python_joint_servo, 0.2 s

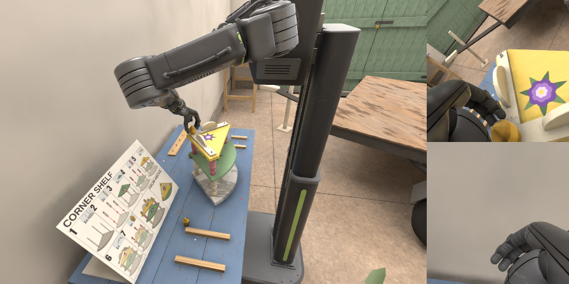R joints 24 111 -51 123 101 -11 38, 421 -380 471, 14 52 -85, 96 -26 0, 30, tips 13 18 104, 17 61 105, 3 60 105, -10 61 102, -24 62 92. L joints 75 29 -111 102 101 -41 -57, 362 4 282, 1 2 -100, 45 89 3, 34, tips 13 -16 104, 20 -63 105, 5 -62 105, -8 -34 55, -18 -33 50. Torso joints 934. Base. Camera 87 742 729, 20 -81 -55, -98 -21 -4
right.servo_j([0.418, 1.941, -0.885, 2.140, 1.764, -0.198, 0.667])
right.gripper.move(0.030)
right.move_thumb(0.013, 0.018, 0.104)
right.move_index(0.017, 0.061, 0.105)
right.move_middle(0.003, 0.060, 0.105)
right.move_ring(-0.010, 0.061, 0.102)
right.move_little(-0.024, 0.062, 0.092)
left.servo_j([1.303, 0.505, -1.935, 1.777, 1.770, -0.712, -0.991])
left.gripper.move(0.034)
left.move_thumb(0.013, -0.016, 0.104)
left.move_index(0.020, -0.063, 0.105)
left.move_middle(0.005, -0.062, 0.105)
left.move_ring(-0.008, -0.034, 0.055)
left.move_little(-0.018, -0.033, 0.050)
torso.move(0.934)
base.move(0.000, 0.000, 0.000)

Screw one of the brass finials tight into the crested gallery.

right.servo_j([0.416, 1.941, -0.884, 2.140, 1.761, -0.197, 0.670])
right.gripper.move(0.031)
right.move_ring(-0.010, 0.060, 0.102)
left.servo_j([1.294, 0.588, -1.976, 1.949, 1.226, -0.527, -0.259])
left.gripper.move(0.035)
left.move_thumb(0.013, -0.016, 0.105)
left.move_little(-0.017, -0.033, 0.049)
